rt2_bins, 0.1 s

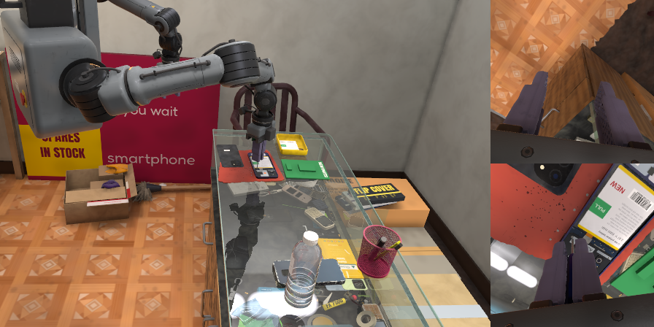R 543 -254 1022, 0 0 -100, 94 34 0, 9. L 474 252 1061, 0 -1 -100, 100 0 0, 50. Base. Camera -258 -1244 1723, 52 69 -50, 82 -56 9

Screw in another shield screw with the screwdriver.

0 128 128 127 128 128 129 255 128 128 128 128 128 128 119 128 128 128
